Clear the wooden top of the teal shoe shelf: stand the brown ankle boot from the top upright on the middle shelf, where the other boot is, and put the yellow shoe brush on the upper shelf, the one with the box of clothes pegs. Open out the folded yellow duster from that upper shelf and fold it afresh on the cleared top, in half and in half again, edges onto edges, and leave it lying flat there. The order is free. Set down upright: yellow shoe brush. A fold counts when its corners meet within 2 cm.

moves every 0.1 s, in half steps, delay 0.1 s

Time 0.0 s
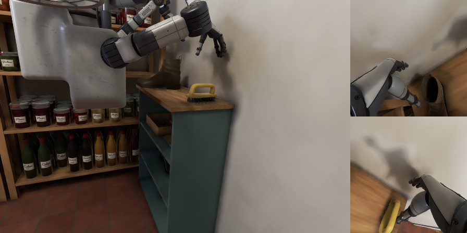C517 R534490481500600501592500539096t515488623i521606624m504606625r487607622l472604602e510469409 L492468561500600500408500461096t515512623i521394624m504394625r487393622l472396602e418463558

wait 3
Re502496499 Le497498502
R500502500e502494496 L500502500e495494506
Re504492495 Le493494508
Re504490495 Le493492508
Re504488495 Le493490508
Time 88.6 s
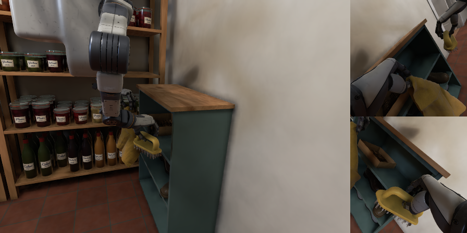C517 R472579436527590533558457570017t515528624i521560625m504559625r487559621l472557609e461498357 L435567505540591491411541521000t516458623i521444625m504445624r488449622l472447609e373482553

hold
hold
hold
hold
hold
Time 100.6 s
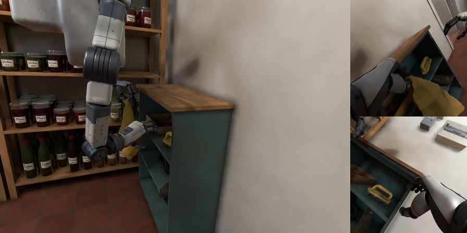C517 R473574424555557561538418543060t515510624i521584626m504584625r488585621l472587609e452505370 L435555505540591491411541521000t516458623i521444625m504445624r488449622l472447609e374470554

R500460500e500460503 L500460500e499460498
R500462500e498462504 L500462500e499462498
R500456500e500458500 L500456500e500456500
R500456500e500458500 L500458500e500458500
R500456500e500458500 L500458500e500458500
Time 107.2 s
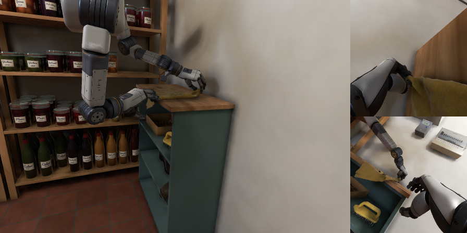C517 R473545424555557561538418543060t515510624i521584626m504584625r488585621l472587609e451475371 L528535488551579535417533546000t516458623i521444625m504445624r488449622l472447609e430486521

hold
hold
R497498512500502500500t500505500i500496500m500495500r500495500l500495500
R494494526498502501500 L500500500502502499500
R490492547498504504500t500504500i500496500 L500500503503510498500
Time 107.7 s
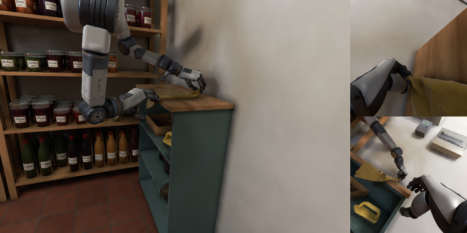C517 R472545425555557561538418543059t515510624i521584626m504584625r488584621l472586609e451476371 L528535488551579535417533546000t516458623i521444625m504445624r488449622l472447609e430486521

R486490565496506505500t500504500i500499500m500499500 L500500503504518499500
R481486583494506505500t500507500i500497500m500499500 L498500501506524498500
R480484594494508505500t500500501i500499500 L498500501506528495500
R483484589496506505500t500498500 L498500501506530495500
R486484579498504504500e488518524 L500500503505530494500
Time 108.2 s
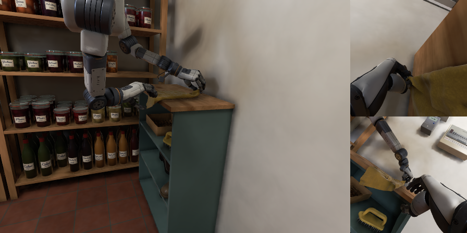C517 R469542444556562555544421544046t515518624i521579626m504579625r488580621l472582609e448477373 L527535488558576529428532561000t516458623i521444625m504445624r488449622l472447609e430483527

R494486566497504502500e492516523 L498502504504532495500
R498488556 L499502506504534495500
R503488548 L500500503503534498500
R505490541 L500500503503532500500
R506490535 L500500503501526502500
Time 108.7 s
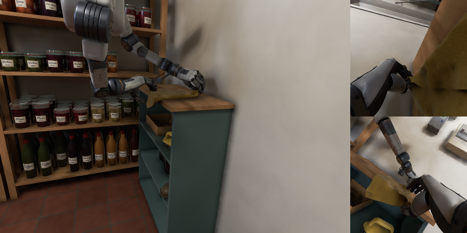C517 R467539461556564552547423544050t515514624i521579626m504579625r488580621l472582609e445481379 L528535489569572513451532581000t516458623i521444625m504445624r488449622l472447609e431479534

R504492529 L500502503501520502500
R502494523
R502496513 L500500500
R502498506 L500500500500500500500
hold
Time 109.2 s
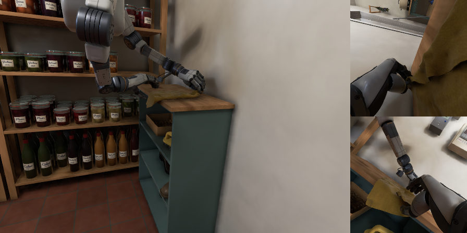C517 R468537469556564552547423544050t515514624i521579626m504579625r488580621l472582609e444483382 L527535489569572503464531588000t516458623i521444625m504445624r488449622l472447609e434477536

hold
hold
hold
R506506501t500502500i500499500r500496500l500496500
R510510503t500507500i500496500m500498500
R516514505t500502500i500499500m500499500
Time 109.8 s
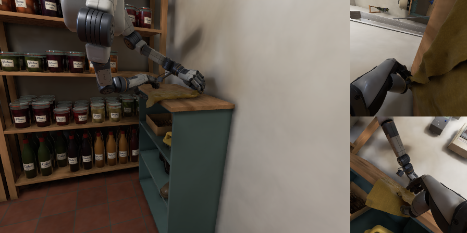C517 R469538469556564552547423544049t515515624i521579626m504579625r488578621l472580609e445483383 L527535489569572503464531588000t516458623i521444625m504445624r488449622l472447609e434477536

R519516506t500506500i500497500m500498500
R520514507t500501500
R521508509t500506499i500496499
R520504510t500498500i500499500m500498500
R520502510
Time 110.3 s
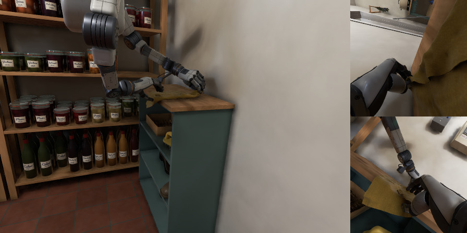C517 R474541471556564552547423544039t515522624i521574625m504577625r488576621l472578609e447485385 L527535489569572503464531588000t516458623i521444625m504445624r488449622l472447609e434477536

R516500508m500499500
R512500506t500504500i500495500m500495500r500495500l500494500
R505496504i500494500
R498494501i500494500m500495500r500495500l500494500
R496494498t500504500i500494500m500495500r500495500l500494500
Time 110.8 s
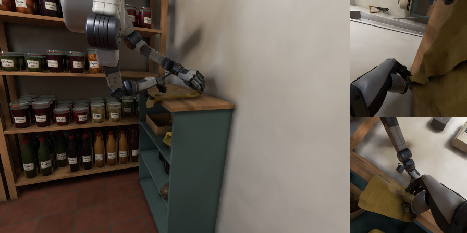C517 R477540473556564552547423544033t515523624i521570626m504571625r488572621l472573609e448485386 L527535489569572503464531588000t516458623i521444625m504445624r488449622l472447609e434477536

R496492498t500503500i500494500m500495500r500495500l500495500
R496492498t500503500i500494500m500495500r500495500l500495500
R497494500t500504500i500494500m500495500r500495500l500495500
R500496500t500504500i500494500m500495500r500495500l500495500
R500496500t500504500i500494500m500495500r500495500l500495500
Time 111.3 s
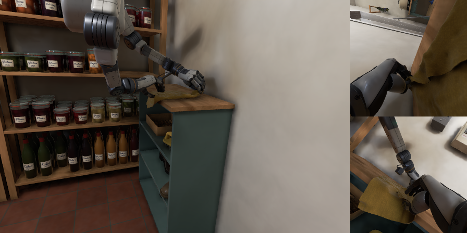C517 R476539473556564552547423544021t515527624i521562626m504564625r488565622l472565609e447485385 L527535489569572503464531588000t516458623i521444625m504445624r488449622l472447609e434477536

R501498502t500504500i500494500m500495500r500495500l500495500
R504500502t500504500i500494500m500495500r500495500l500495500
R505500504t500504500i500493499m500495500r500495500l500495500
R505500504t500504500i500493499m500495500r500495500l501495500
R504502502t500505500i500494499m500495500r500495500l501495500
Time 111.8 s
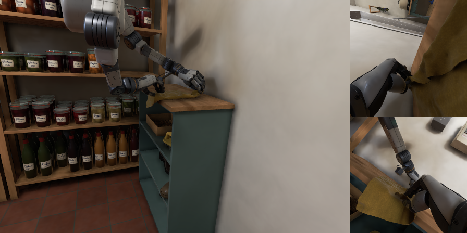C517 R477538473556564552547423544006t515533624i521552626m504556625r488557622l472557609e448485385 L527535489569572503464531588000t516458623i521444625m504445624r488449622l472447609e434477536

Rt499505500i500495499m500495500r500495500l500495500
R500504500t499505500i500497499m500495500r500495500l500495500
R497504500t500506500m500495500r500495500l500495500
Rt500507499m500495499r500495500
Rt500507499
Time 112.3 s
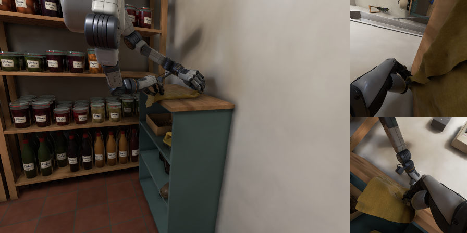C517 R477539473556564552547423544000t515536625i521549625m504549626r488549622l472550609e448485386 L527535489569572503464531588000t516458623i521444625m504445624r488449622l472447609e434477536

Rt501509498i499496499m500498499
R500498500t501513496i499493498m500497499e509500499
R500494497499498496500t502516494i499491496m501496498e511498495
R501490492497496492500e507494490
R499484488496492488500i499492497
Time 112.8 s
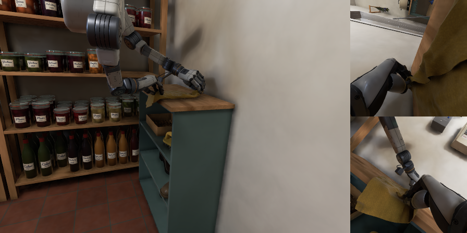C517 R477538473557563552545423545000t515538625i521548625m504548626r488547622l472549609e449485385 L527535489569572503464531588000t516458623i521444625m504445624r488449622l472447609e434477536

R499480486495490486500
R501476484494490485500
R499478486495490484500
R499482488497492485500
R499486491497494490500
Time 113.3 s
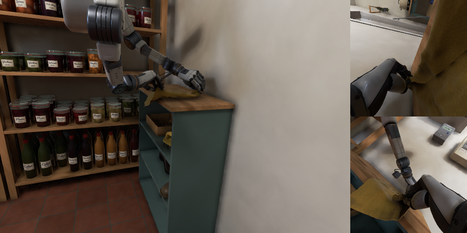C517 R477532469560558555530420552000t515538625i521548625m505548625r488547622l472549609e452481380 L527535489569572503464531588000t516458623i521444625m504445624r488449622l472447609e434477536

R499494496496496495500
hold
hold
hold
R500494497502494506500 L500492503492508503500
R500486497504486512500 L501484504486514508500
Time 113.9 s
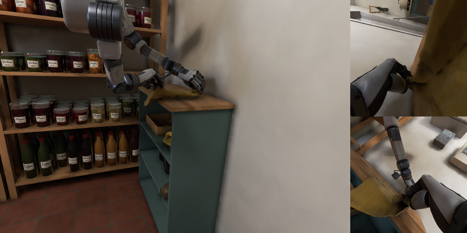C517 R477531468561557555526420554000t514538625i521548625m505548625r488547622l472549609e453480378 L527535489569572503464531588000t516458623i521444625m504445624r488449622l472447609e434477536

R502476496507480517500 L502474506487514512500
R502468496510478520500 L501466504489514515500
R501460494511476522500 L502456506492512516500
R501456494512476523500 L500450507495510516500
R501454494512476523500 L499448506497510517500e527446530
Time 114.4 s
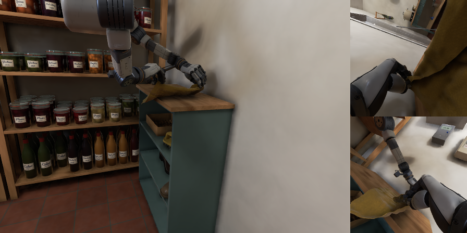C517 R477524468540561568529421553000t514538625i521548625m505548625r488547622l472549609e462473370 L527527489560579487471537588000t516458623i521444625m504445624r488449622l472447609e440467543

R502452496514476522500 L501448504500508517500
R500454497515476521500 L500448503502508516500
R500454497514476519500 L499448506501506514500
R500452500514478519500 L498446507502506513500
R498452504513480521500 L497446510504506512500
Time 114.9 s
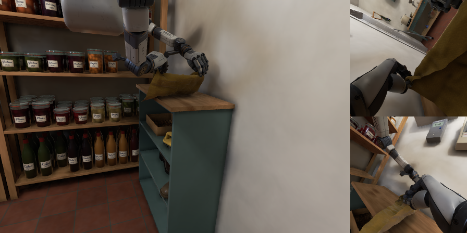C517 R476511467511557582533421551000t514538625i521548625m505548625r488547622l472549609e473462365 L526514490546587482473533590000t516458623i521444625m504445624r488449622l472447609e447452551

R497450512511480519500 L495446516505504506500
R494446522510478517500 L492446523e492448523
R490444530509478519500 L487444529502502499500
R488444534507480520500 L485442533503500498500
R487442537505480521500 L485442533
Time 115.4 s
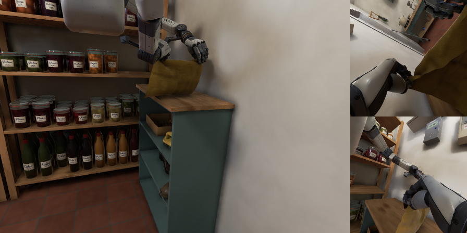C517 R473496472485548586538422550000t514538625i521548625m505548625r488547622l472549609e480457365 L524499496542589484474529592000t516458623i521444625m504445624r488449622l472447609e446437557

R488442538506480522500 L485442533
R488444538508482524500 L486444535500498500500
R487446539508482524500 L485444538
R487454539506484522500 L485450538501498502500
R487462539504486519500e528510534 L485460538500498503500e471474511
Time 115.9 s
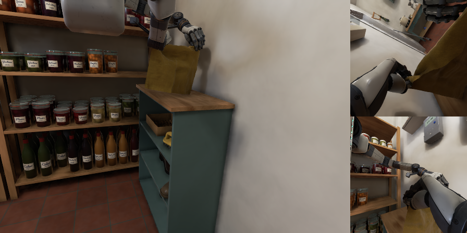C517 R469481483460537584544428553000t514538625i521548625m505548625r488547622l472549609e486457370 L520483505543589486473528592000t516458623i521444625m504445624r488449622l472447609e437428562

R485474538502490516500 L485476538500496503500
R485486538502492513500 L485488538501496504500
R488498534500496510500 L486498532501498504500
R489506525499500508500 L490504524501498504500
R494514509499502508500 L497514512501496504500
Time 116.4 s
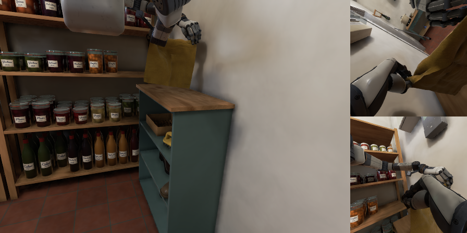C517 R465474493448528581550433556000t514538625i521548625m505548625r488547622l472549609e491462379 L516477515540591487470526592000t515458623i521444625m504446624r488449622l472447609e430425565

R502520496499502506500 L502520499501496504500
R509528481498504504500 L509528481502498503500
R512534469495508504500 L515534469502498503500
R515538459494512502500 L518538460502498503500
R517538455494514499500 L518538457e543502484
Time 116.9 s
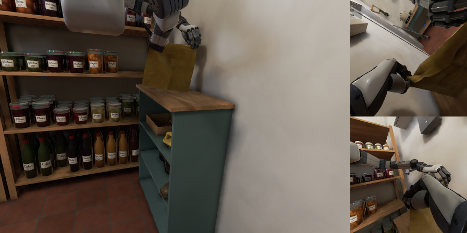C517 R466481491449527582555437555000t514538625i521548625m505548625r488547622l472549609e489463377 L517483514537592489467524591000t515458623i521444625m504446624r488449622l472447609e433426564

R520542449495514496500 L521540450503498500500e549498479
R521542447494516495500 L522540449504498499500e551504475
R520544446492518493500 L523544446504500499500
R520546446491520491500 L523546446504500499500
R520550443490520490500 L522550445
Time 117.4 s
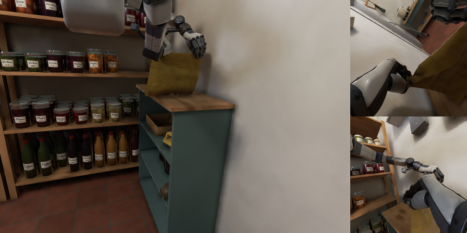C517 R471492477463534587561438550000t515538625i521548625m505548625r488547622l472549609e483458368 L522495500536593493466521592000t515458623i521444625m504446624r488449622l472447609e446427558

R522552445491520487500 L522550445502498499500
R520556446489520485500 L522554445503498498500
R520558443487522485500 L524556445
R520558443488522484500 L524556445502498499500
R520558446488522484500 L523556446
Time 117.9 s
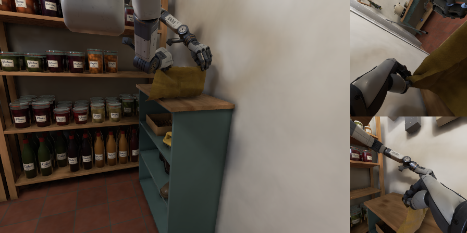C517 R478507461485546588562435544000t515538625i521548625m505548625r488547622l472549609e477456363 L529509485537593495465519592000t515458623i521444625m504446624r488449622l472447609e460433546

R518558447489520485500 L523554446500498497500
R520556449489518485500e491512504 L521552447500496497500
R519550451488516484500 L521546450
R515544457488514484500 L518542457499496498500
R512540462488514484500 L516536461
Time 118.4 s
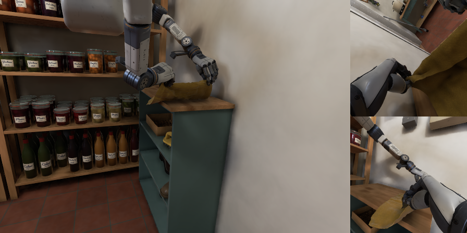C517 R484523446509555583560430540000t514538625i521548625m505548625r488547622l472549609e473459363 L535524471538592497463518591000t515458623i521444625m504446624r488449622l472447609e469444531

R514534465487512485500 L516530464497496500500
R512532466487510485500 L515530467497496500500
R511532467488508484500 L514530468496496498500
R510528473489508485500 L512524472496496498500
R511522477491508487500 L510520476
